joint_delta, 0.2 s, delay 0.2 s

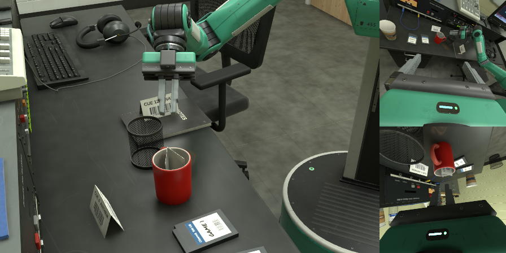R joints 22 46 -2 107 59 -71 172, 659 -404 910, 72 30 -63, -40 91 -2, 12. L joints 67 31 -36 119 -100 79 29, 537 29 1137, 32 -77 -55, -79 -54 29, 110. Torso joints 552. Camera 1355 3 1385, -75 -38 -54, -44 90 -4

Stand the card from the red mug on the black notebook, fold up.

R505452516482468482476500 L499501500501500499500500
